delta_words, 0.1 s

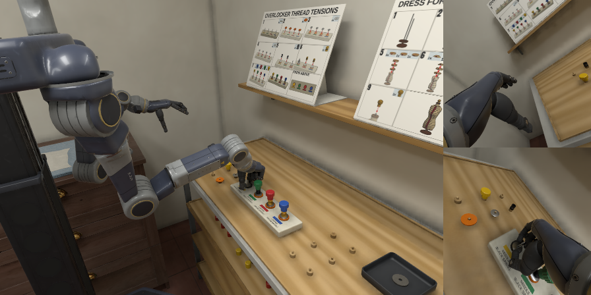R 47 556 890, -5 100 7, 56 -3 83, 10, tips 17 29 107, 18 63 108, 7 44 65, -10 41 59, -21 40 53. L -231 388 1188, 45 87 21, -78 50 -37, 96, tips 15 12 123, 21 -106 124, 4 -106 125, -13 -107 122, -28 -104 102. Base. Camera 589, -3 41 91, 100 8 0

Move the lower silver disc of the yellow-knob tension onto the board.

R up 1 near 1 close 10t500508496i502489495m500501499r500500498l500501498 L right 0 B500500500
